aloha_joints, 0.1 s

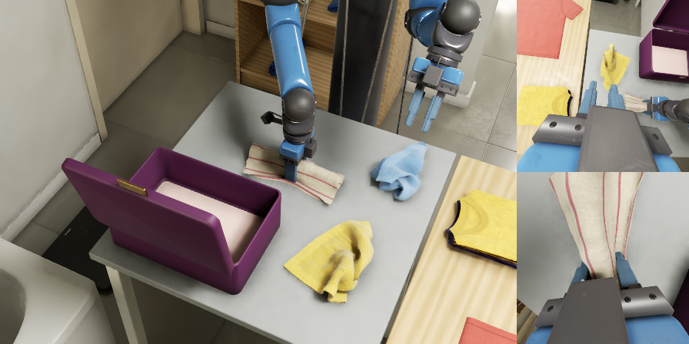R joints -37 21 57 1 -80 -56, 440 64 14, -3 -1 -100, 100 6 -3, 46. L joints 27 -4 137 17 -96 -20, 454 337 313, 65 0 -76, -1 -100 0, 24. Torso joints 775. Base. Camera 1450 541 1225, -58 -34 -74, -50 87 0
[0.473, -0.074, 2.385, 0.301, -1.670, -0.349, 0.26, -0.648, 0.370, 0.997, 0.012, -1.403, -0.982, 0.49, 0.775, 0.000, 0.000, 0.000]

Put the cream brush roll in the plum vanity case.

[0.473, -0.075, 2.385, 0.301, -1.669, -0.349, 0.26, -0.629, 0.422, 0.920, 0.002, -1.350, -0.994, 0.39, 0.774, 0.000, 0.000, 0.000]
